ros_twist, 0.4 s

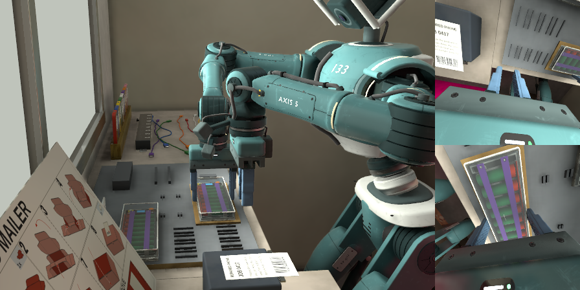R 404 36 38, 1 0 -100, 100 0 1, 77. L 368 291 134, 0 0 -100, 0 -100 0, 24. Base. Camera 516 1171 485, -10 -96 -27, -99 11 0

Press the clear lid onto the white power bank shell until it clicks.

right_twist: {linear: {x: 0.000, y: 0.000, z: 0.040}, angular: {x: 0.00, y: 0.00, z: 0.00}}
right_gripper: {position: 0.068}
left_twist: {linear: {x: 0.000, y: 0.000, z: 0.000}, angular: {x: 0.00, y: 0.00, z: 0.00}}
left_gripper: {position: 0.024}
cmd_vel: {linear: {x: 0.000, y: 0.000}, angular: {z: 0.000}}
